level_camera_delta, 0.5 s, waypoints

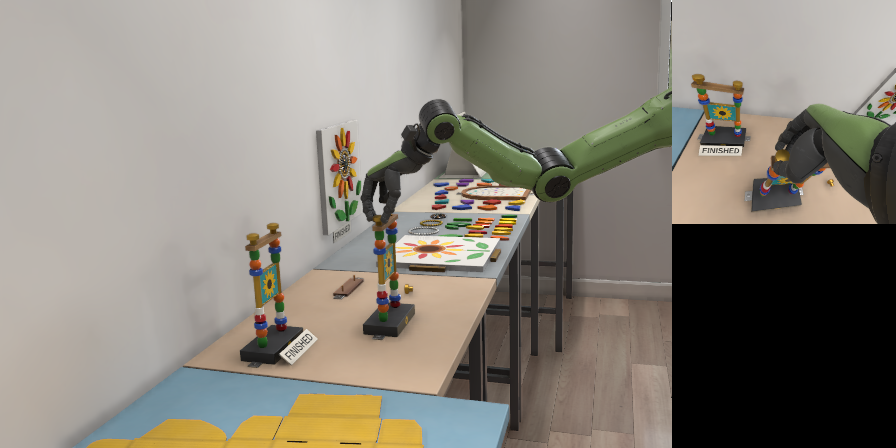R 66 308 1393, -20 96 -20, -70 0 71, 15, tips 14 31 124, 24 60 125, 5 62 125, -10 43 55. Base. Camera 554, -1 22 97, 100 6 0

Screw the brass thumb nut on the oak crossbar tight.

R501498501500501500504t500497500i500503500m500502500r500500500 B500500500
